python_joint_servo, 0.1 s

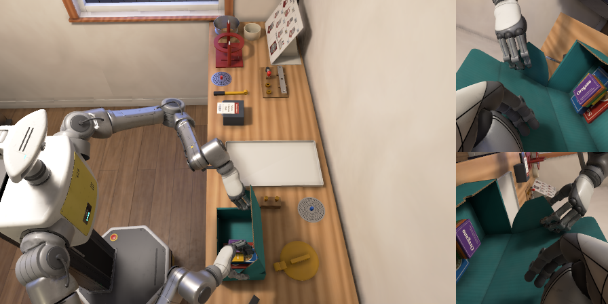R joints 30 58 -32 125 44 -45 -30, 665 -219 1080, 75 -4 -66, 17 98 13, 62, tips 11 2 134, 25 79 135, 6 81 135, -11 80 131. L joints 58 39 -51 112 52 -58 -15, 686 11 1089, 52 -2 -86, -11 99 -9, 60, tips 11 -4 133, 25 -80 135, 6 -80 135, -11 -83 131. Torso joints 795. Base. Camera 583 -502 2194, 4 55 -83, 100 -7 0
right.servo_j([0.520, 1.011, -0.560, 2.186, 0.773, -0.780, -0.517])
right.gripper.move(0.062)
right.move_thumb(0.011, 0.002, 0.134)
right.move_index(0.025, 0.079, 0.135)
right.move_middle(0.006, 0.081, 0.135)
right.move_ring(-0.011, 0.080, 0.131)
left.servo_j([1.011, 0.688, -0.889, 1.951, 0.914, -1.019, -0.261])
left.gripper.move(0.060)
left.move_thumb(0.011, -0.004, 0.133)
left.move_index(0.025, -0.080, 0.135)
left.move_middle(0.006, -0.080, 0.135)
left.move_ring(-0.011, -0.083, 0.131)
torso.move(0.795)
base.move(0.000, 0.000, 0.000)

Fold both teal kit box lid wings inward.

right.servo_j([0.480, 0.992, -0.553, 2.203, 0.702, -0.760, -0.520])
right.gripper.move(0.056)
right.move_thumb(0.011, 0.003, 0.133)
right.move_index(0.025, 0.075, 0.135)
right.move_middle(0.006, 0.076, 0.135)
right.move_ring(-0.011, 0.075, 0.131)
left.servo_j([1.003, 0.685, -0.893, 1.963, 0.890, -1.020, -0.251])
left.gripper.move(0.054)
left.move_thumb(0.012, -0.005, 0.134)
left.move_index(0.025, -0.075, 0.135)
left.move_middle(0.006, -0.075, 0.135)
left.move_ring(-0.011, -0.078, 0.131)
